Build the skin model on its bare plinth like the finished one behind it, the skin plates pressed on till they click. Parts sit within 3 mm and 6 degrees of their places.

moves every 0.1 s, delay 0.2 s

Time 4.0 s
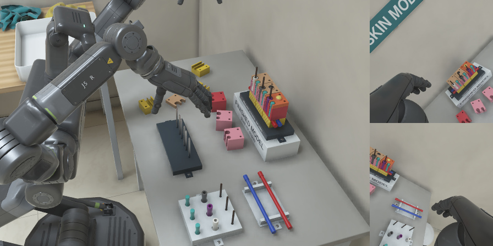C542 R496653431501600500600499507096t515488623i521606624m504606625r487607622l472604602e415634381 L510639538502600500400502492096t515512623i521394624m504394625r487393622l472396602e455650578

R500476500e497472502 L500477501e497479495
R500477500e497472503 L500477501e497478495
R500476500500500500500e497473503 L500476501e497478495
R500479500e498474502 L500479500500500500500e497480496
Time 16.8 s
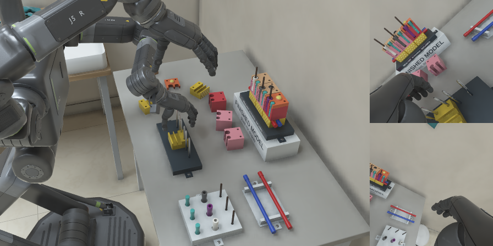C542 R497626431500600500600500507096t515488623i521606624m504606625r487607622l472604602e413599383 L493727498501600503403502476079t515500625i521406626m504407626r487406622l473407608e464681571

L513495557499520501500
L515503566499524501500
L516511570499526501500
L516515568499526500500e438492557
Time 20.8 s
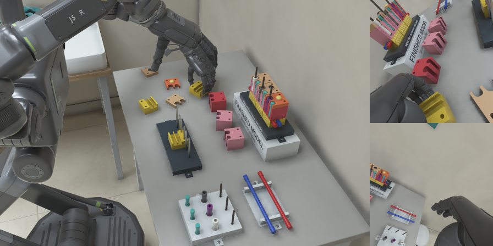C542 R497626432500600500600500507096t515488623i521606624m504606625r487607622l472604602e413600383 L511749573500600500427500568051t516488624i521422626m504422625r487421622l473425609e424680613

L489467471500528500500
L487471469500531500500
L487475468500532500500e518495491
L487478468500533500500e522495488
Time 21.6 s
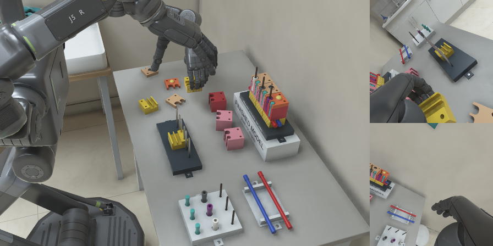C542 R497626432500600500600500507096t515488623i521606624m504606625r487607622l472604602e413599383 L503728553500600501493499600051t515488624i521422626m504422625r487422622l473427609e436676607

L486485467499534500500
L486486467500534500500
L486487467500533500500
L486489467500533500500
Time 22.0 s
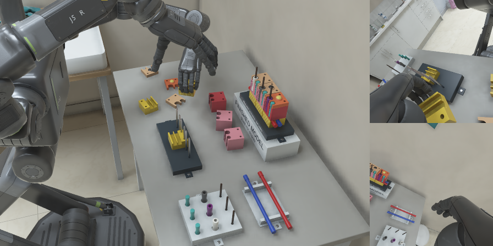C542 R497626432500600500600500507096t515488623i521606624m504606625r487607622l472604602e413599383 L498722540500600500537500593051t515488624i521422626m504422625r487422622l473427609e446675599

L486490467500534500500e526497470
L486492467500534500500e526495468
L485494467500533500500e525496466
L486497469500531500500e521498467
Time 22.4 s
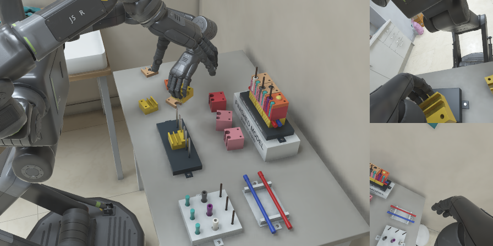C542 R497626432500600500600500507096t515488623i521606624m504606625r487607622l472604602e413599383 L493719529500600500570500572051t515488624i521422626m504422625r487422622l473427609e453675591

L487501472500529500500e518498469
L490503480500522500500e514498475
L493505487500514500500e509498484
L497503494500506500500e504498492
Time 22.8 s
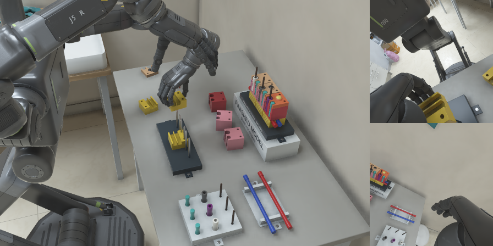C542 R498626431500600500600500507096t515488623i521606624m504606625r487607622l472604602e413599383 L488718517500600500593500537051t515488624i521422626m504422625r487422622l473427609e462674579

L498501498
hold
L498499501500500500500
L499499501
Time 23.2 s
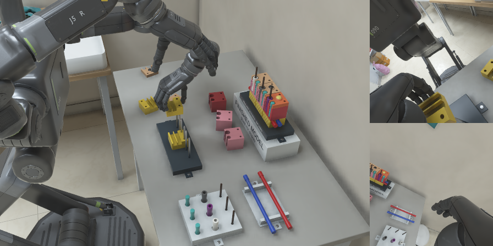C542 R498626431500600500600500507096t515488623i521606624m504606625r487607622l472604602e413599383 L487719513500600500597500524051t515488624i521422626m504422625r487422622l473427609e464673574

L499500502
L499502504500499501500t499481497m501506499r501503499
L499504504500498501500
L499505503
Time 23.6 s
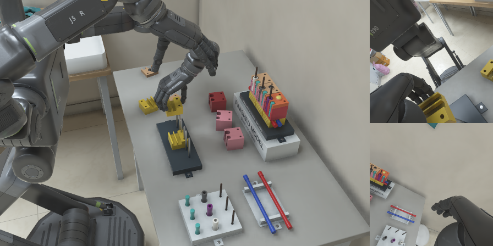C542 R498626431500600500600500507096t515488623i521606624m504606625r487607622l472604602e413599383 L487720514500600500597500525051t515488624i521422626m504422626r487422622l473427609e464673575

L499506501
L499509501r500502500
L499515500
L499524500
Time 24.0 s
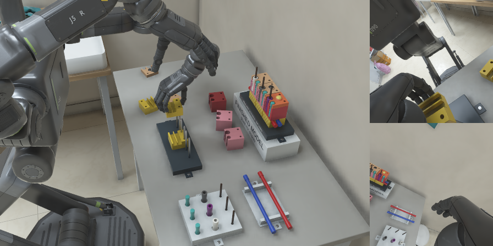C542 R497626431500600500600500507096t515488623i521606624m504606625r487607622l472604602e413599383 L487723515499600500597501526051t515488624i521422626m504422626r488422621l473427609e463675575

L499531501
L499534501e499515497
L499534501e499513497
L499534501t501482498
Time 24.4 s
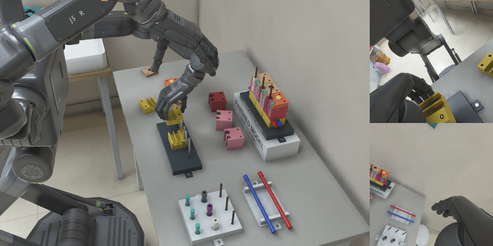C542 R497626431500600500600500507096t515488623i521606624m504606625r487607622l472604602e413599383 L487732515499600500597501526051t514488624i521422626m504422626r488421621l473427609e463679575

L499529500
L499519500
L499509500
hold
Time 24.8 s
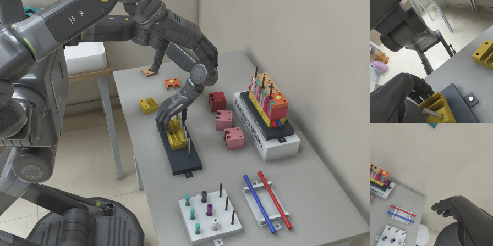C542 R498626431500600500600500507096t515488623i521606624m504606625r487607622l472604602e413599383 L487745515499600500597501526051t515488624i521422626m504422626r488421622l473427609e462685573

hold
Lt501486499i499508499m500504499r500502500
L499499501t500495500i500503500m500502500r500501500
Lt500501500i500499500m500499500r500499500l500499500
L499497501t500501500m500498500r500498500l500498500
L499490501t500501500i500498500m500498500r500497500l500497500
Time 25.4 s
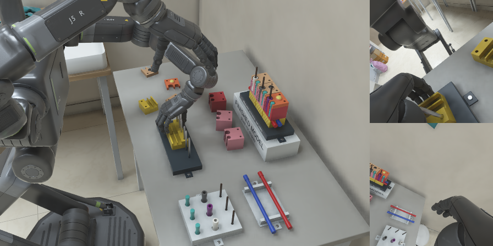C542 R497626431500600500600500507096t515488623i521606624m504606625r487607622l472604602e413599383 L486746515499600500597501526053t515489624i521422626m504421626r488421622l473427609e462686573

L499481500t500502500i500497500m500497500r500497500l500497500
L500466500t500505500i500493500m500494500r500494500l500493500
L499456500t500509500i500489500m500489500r500490500l500483498e503477504
L499455501t500510500i500488500m500488500r500488500l500482497
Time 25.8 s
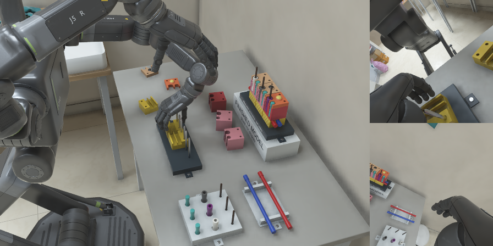C542 R498626431500600500600500507096t515488623i521606624m504606625r487607622l472604602e413599383 L486742515499600500597501526057t515491624i521419626m504418626r488418622l473423609e462684574

L497464504t500506500
L492482513500497500500
L485495524500495500500
L475508538500492500500
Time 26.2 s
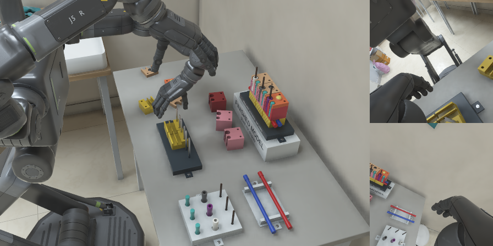C542 R497626431500600500600500507096t515488623i521606624m504606625r487607622l472604602e413599383 L486726516499600500596501527080t515501624i521406626m504406626r488405622l472404607e462676577

L468516549500491500500e463505552
L464523555500489500500e455506554
L464525555500489500500e450505551
L465526552500489500500e449505544
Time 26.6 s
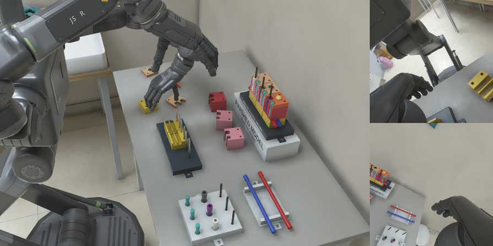C542 R498626431500600500600500507096t515488623i521606624m504606625r487607622l472604602e413600383 L475731533500600500593500538080t515501624i521406626m504405626r488405622l472404607e449678595

L469525547500491500500e452502536
L476520535500493500500
L485514522500496500500
L493507509500498500500
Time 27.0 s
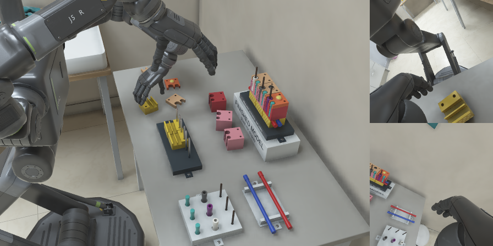C542 R497626432500600500600500507096t515488623i521606624m504606625r487607622l472604602e413599383 L464740549500600500588500548080t515501625i521406626m504405626r488405622l472404607e435679607

L498502503
hold
hold
hold
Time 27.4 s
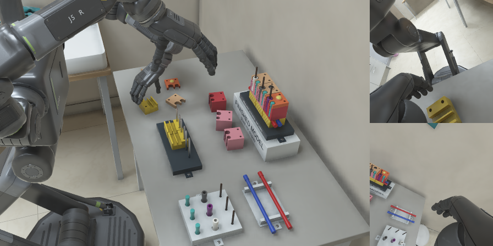C542 R497626432500600500600500507096t515488623i521606624m504606625r487607622l472604602e413599383 L462743553500600500586500551080t515501625i521406626m504405626r488405622l472404607e429680611

Rm500499500
Ri498500500m500485500r500492501l500499501
Ri496500500m500453485r500462496l502480507
Ri495500500m501445465r502437471l505448498
Rm502459453r502447450l507438471
Ri498500500m502483465r502474452l505459452
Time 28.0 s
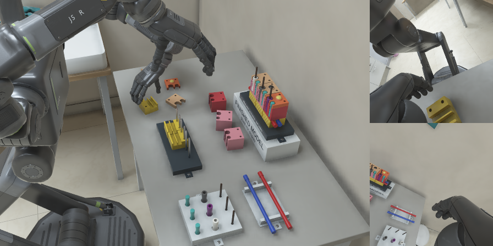C542 R497626432500600500600500507086t515488623i518605624m504572618r487580621l473591608e413599383 L462743553500600500586500551080t515501625i521406626m504405626r488405622l472404607e429680611

Rr501496473l502487464
Rm501499495l500500483
Rr500501497
Rt500505501i500495501r500500499l501501497 L500505499t500495500i500503500m500505500r500505500l500502501
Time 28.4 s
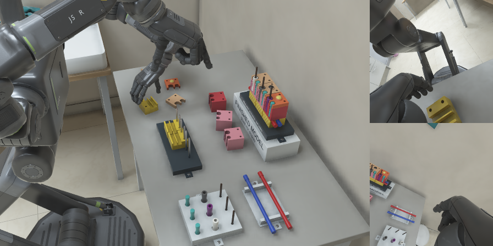C542 R497626432500600500600500507072t515488623i516605624m506544576r490540569l478538565e413599383 L462743553500600500586500551080t515501625i521406626m504405626r488405622l472404607e429680611

Rt500511501i500489501 L500514499t500489500i500509500m500510500r500511500l500506503
Rt500512501i500488501 L500521499500499500500t500489500i500510500m500511500r500512500l500508503
Rt500511499i500487495l500500499 L500522499t500489500i500510500m500512500r500512500l500510502
Rt500510494i500487487 L500516499t500490500i500510500m500511500r500510500l500512500
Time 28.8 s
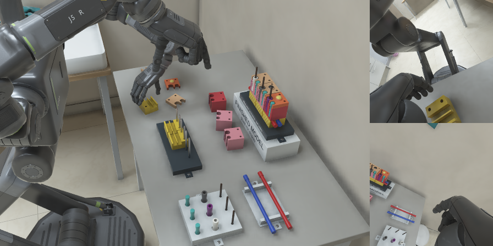C542 R497626432500600500600500507064t515493624i516599625m507544575r490540566l479539560e413599383 L462745553500600500586500550071t515496625i521409626m504410626r488410622l472406608e429680610

Rt500512486i500487483 L500508500t500491500i500510500m500506500r500505500l500510500
Rt501511484i501490488 Lt500498499i500499499m500500499r500501500l500504499
Rt501509488i501490495 L500501500t500491499i500501499m500501499r500501500
Rt501511494i501491499 Lt501484498i500505499m500503499r500502500
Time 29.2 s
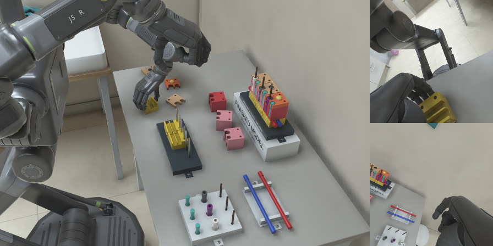C542 R497626432500600500600500507038t515509618i516580613m507544575r490540566l479539560e413599383 L462751553500600500586500551052t515488625i521421626m504421626r488422622l472421609e429683610

Rt501510498i501495500 Lt501484498m500504499
Rt499501499i500498499m500500499 L500496499t501482498i500509499m500508499l500502500
Rt500501499i501495498m500500497r500500498l500500499 L499489499l500503500
Rt500499500i500499500m499500500r500501500l501500500 L501479496500495500500t500483498r500503499
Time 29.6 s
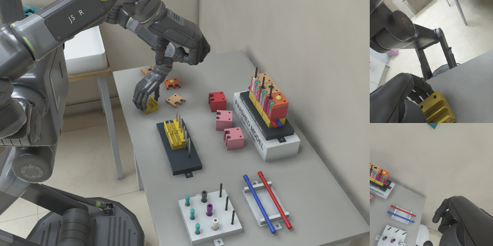C542 R497626432500600500600500507018t517523606i517569608m507544575r490540566l479539559e413599383 L462751553500600500586500551051t515486624i521420625m504420625r487421622l472422609e429683610

Rt501502501m500500501r500500501l500500501 L505469490500488500500
Rt500501500i500501500r500500501l500500501 L509464484501481500500
Rt500504499i501496499m500500498r500500498l500500499 L511464478500474500500e499487503
Rt500501500i500499500m500499500r500500499l501500500 L512468475500470500500e499488503
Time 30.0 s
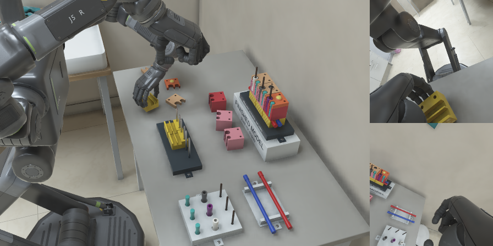C542 R497626432500600500600500507018t517523606i517568607m506544574r490540566l479539559e413599383 L463745551500600500582500557051t516487624i521420625m504421626r487421621l472424609e429681610

Rt500501500i499502501 L513472473500468500500e498490503
Ri499503501m500500501r500500501 L514475473500468500500t499482497e499492502
L514477473500467500500
L513480472499467500500
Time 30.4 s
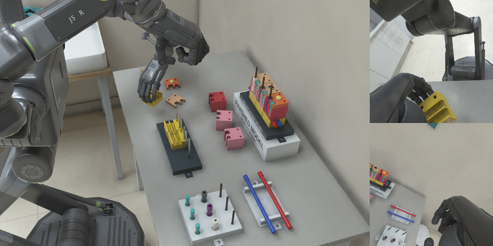C542 R497626432500600500600500507015t517525606i517568608m506543574r490540565l479539560e413599383 L468732541500600501552499585051t516487624i521420625m504421626r487421621l472424609e428676612

L513482472499467500500
L514483472499466500500
L514484472500466500500
L514485471500466500500
